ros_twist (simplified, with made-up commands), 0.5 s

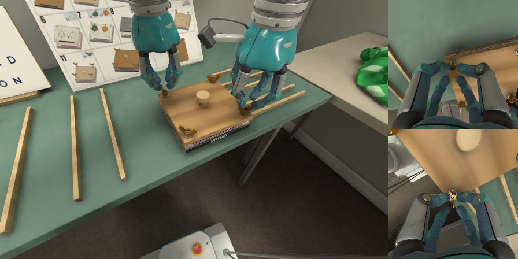R 340 -209 880, 0 0 -100, 32 -95 0, 20, tips 0 -16 123, 16 0 123, 0 17 123, -17 0 123. L 456 -66 880, 0 0 -100, 62 -79 0, 20, tips 0 16 123, 17 0 123, 0 -17 123, -17 0 123. Base. Head -20 50. Camera 149 -26 1074, 60 -22 -77, -34 -94 0

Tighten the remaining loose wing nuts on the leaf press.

right_twist: {linear: {x: 0.001, y: 0.001, z: 0.000}, angular: {x: 0.00, y: 0.01, z: 2.18}}
right_gripper: {position: 0.020}
right_thumb: {thumb_x: 0.000, thumb_y: 0.000, thumb_z: 0.000}
right_index: {index_x: 0.000, index_y: 0.000, index_z: 0.000}
right_middle: {middle_x: 0.000, middle_y: 0.000, middle_z: 0.000}
right_ring: {ring_x: 0.000, ring_y: 0.000, ring_z: 0.000}
left_twist: {linear: {x: -0.001, y: 0.000, z: 0.000}, angular: {x: 0.00, y: 0.00, z: 2.19}}
left_gripper: {position: 0.020}
left_thumb: {thumb_x: 0.000, thumb_y: 0.000, thumb_z: 0.000}
left_index: {index_x: 0.000, index_y: 0.000, index_z: 0.000}
left_middle: {middle_x: 0.000, middle_y: 0.000, middle_z: 0.000}
left_ring: {ring_x: 0.000, ring_y: 0.000, ring_z: 0.000}
cmd_vel: {linear: {x: 0.000, y: 0.000}, angular: {z: 0.000}}
head: {pan: 0.00, tilt: 0.00}
